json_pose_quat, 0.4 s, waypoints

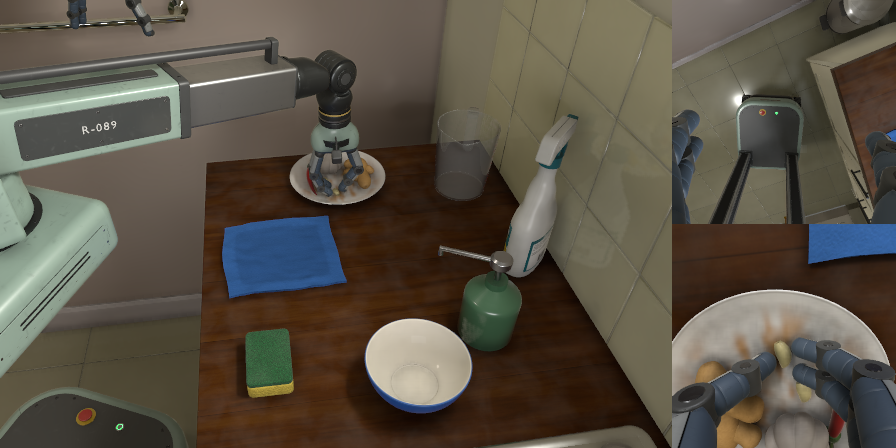R 520 -514 884, 0 0 -100, -39 92 0, 12, tips 0 -15 145, 12 14 147, -12 14 147. L 515 -85 1167, 0 0 -100, 0 -100 0, 126, tips 0 75 145, 12 -74 147, -12 -74 147. Camera -373 -794 1583, 73 23 -65, 30 -96 0
{"right": {"position": [0.520, -0.514, 0.884], "rotation": [0.002, -0.198, 0.980, -0.002], "gripper": 0.012, "thumb": [0.000, -0.015, 0.145], "index": [0.012, 0.014, 0.147], "middle": [-0.012, 0.014, 0.147]}, "left": {"position": [0.515, -0.085, 1.167], "rotation": [0.001, -1.000, 0.001, -0.001], "gripper": 0.126, "thumb": [0.000, 0.075, 0.145], "index": [0.012, -0.074, 0.147], "middle": [-0.012, -0.074, 0.147]}}

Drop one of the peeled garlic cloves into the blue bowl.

{"right": {"position": [0.520, -0.515, 0.882], "gripper": 0.005, "thumb": [0.000, -0.011, 0.145], "index": [0.012, 0.010, 0.146], "middle": [-0.012, 0.010, 0.146]}}
